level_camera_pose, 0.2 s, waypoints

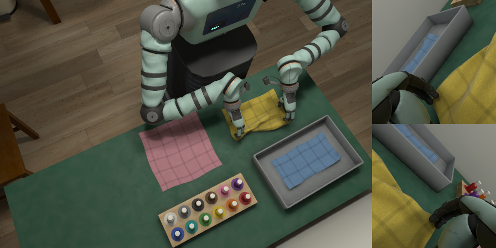R 209 1118 427, 0 100 0, 32 0 -95, 46, tips 12 10 104, 18 69 106, 3 68 106. L 401 1117 492, 0 100 1, -32 -1 95, 46, tips 12 -10 105, 18 -68 105, 3 -68 105. Base. Camera 1152, 1 93 36, 100 -1 0
R552780357500600500532500405046t500500500i500500500m500500500 L600779373500600501468499595046t500500500i500500500m500500500 B500500500

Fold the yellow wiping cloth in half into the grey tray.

R553780355500600501533501406039t501505500i500497500m500498500 L600781372500600501467499594038t500494500i500503500m500502500
